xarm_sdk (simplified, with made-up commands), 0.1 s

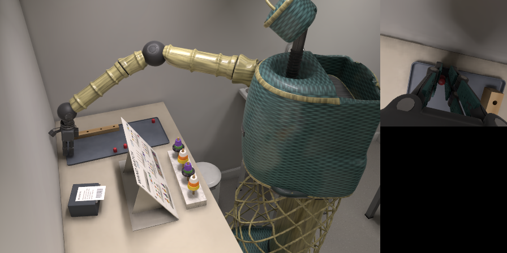R 1010 -199 917, 17 4 -98, 25 -97 0, 18. Base. Camera 453 1080 2058, -3 -79 -61, -100 3 1
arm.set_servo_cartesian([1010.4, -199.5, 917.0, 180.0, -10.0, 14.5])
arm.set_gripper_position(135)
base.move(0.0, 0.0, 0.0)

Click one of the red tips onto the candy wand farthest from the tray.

arm.set_servo_cartesian([1002.3, -201.7, 939.5, 180.0, -10.0, 14.5])
arm.set_gripper_position(1)
